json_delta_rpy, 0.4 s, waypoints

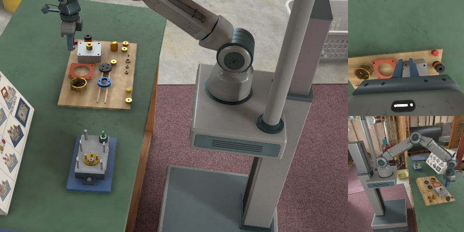R 653 -207 69, 0 1 -100, 7 -100 0, 16. Base. Camera 194 1416 1286, 2 -73 -68, -99 -10 8

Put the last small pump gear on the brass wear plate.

{"arm": {"position": {"x": -52.0, "y": 144.0, "z": 52.7}, "rotation": {"roll": 0.0, "pitch": 0.1, "yaw": -24.7}, "grip": 0.12}}
